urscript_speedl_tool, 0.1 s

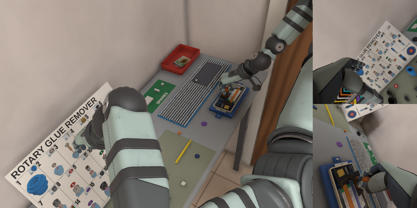R 197 820 842, -5 99 11, -97 -8 22, 0, tips 13 32 104, 20 43 106, 5 44 105, -8 36 47. L -196 548 391, 0 100 0, 84 0 -54, 81, tips 13 10 103, 18 -89 104, 3 -89 105, -11 -90 102. Base. Camera 879, -8 71 70, 99 11 0

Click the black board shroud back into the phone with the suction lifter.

speedl(in_tool([0.000, -0.059, 0.028, 0.06, -0.02, 0.09]), a=5) # right
rq_move(255) # right
set_thumb([0.000, 0.000, 0.000]) # right
set_index([0.000, 0.000, 0.000]) # right
set_middle([0.000, 0.000, 0.000]) # right
set_ring([0.000, 0.000, 0.000]) # right
speedl(in_tool([0.000, 0.000, 0.000, 0.00, 0.00, 0.00]), a=5) # left
rq_move(0) # left
set_thumb([0.000, 0.000, 0.000]) # left
set_index([0.000, 0.000, 0.000]) # left
set_middle([0.000, 0.000, 0.000]) # left
set_ring([0.000, 0.000, 0.000]) # left
set_base([0.000, 0.000, 0.00])
